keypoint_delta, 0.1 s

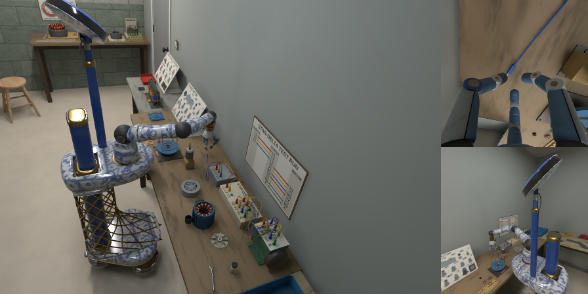R 50 1212 1638, 1 100 0, -98 1 -20, 29, tips 0 -23 147, 20 11 146, -20 11 147. Base. Camera 1302, 7 59 80, 99 -11 0

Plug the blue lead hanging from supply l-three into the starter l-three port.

R500505500505500502496500500t500500500i500500500m500500500 B500500500
